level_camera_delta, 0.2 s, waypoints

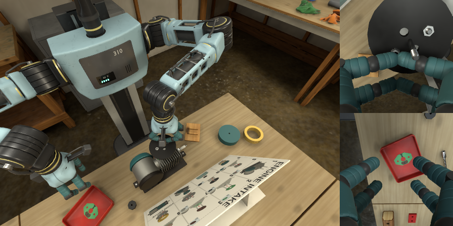R -311 507 150, 0 100 0, 54 0 -84, 41, tips 18 -29 131, 19 29 131, -19 28 131, -19 -29 131. L -46 541 299, 1 100 0, -100 1 6, 0, tips 19 7 108, 19 -5 107, -19 -6 108, -19 6 108. Base. Camera 723, -5 79 61, 100 7 0

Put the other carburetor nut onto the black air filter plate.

R500500500500500500501t500500500i500500500m500500500r500500500 L507500498500534500500t500495497i500505497m500507495r500493495 B500500500
